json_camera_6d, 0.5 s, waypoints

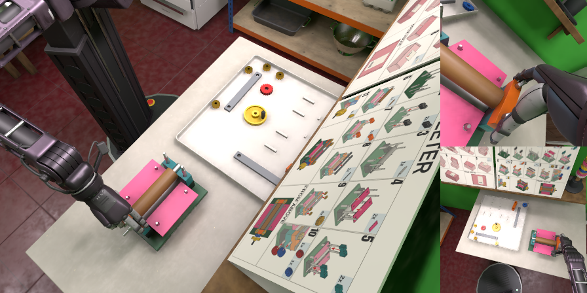R -214 157 709, 4 47 88, 77 55 -33, 81, tips 12 -13 102, 20 90 104, 6 89 105, -9 34 52, -18 33 47. Base. Camera 802, -4 -48 -88
{"arm": {"position": [-0.214, 0.157, 0.709], "rotation": [0.635, -0.695, 0.337, 0.771, 0.547, -0.327], "gripper": 0.081, "thumb": [0.012, -0.013, 0.102], "index": [0.020, 0.090, 0.104], "middle": [0.006, 0.089, 0.105], "ring": [-0.009, 0.034, 0.052], "little": [-0.018, 0.033, 0.047]}, "base": [0.000, 0.000, 0.000]}

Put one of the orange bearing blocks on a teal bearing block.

{"arm": {"position": [-0.213, 0.148, 0.691], "rotation": [0.635, -0.695, 0.337, 0.771, 0.547, -0.326], "gripper": 0.081, "thumb": [0.013, -0.011, 0.103], "index": [0.020, 0.090, 0.105], "middle": [0.006, 0.089, 0.105], "ring": [-0.009, 0.034, 0.054], "little": [-0.018, 0.032, 0.049]}, "base": [0.000, 0.000, 0.000]}
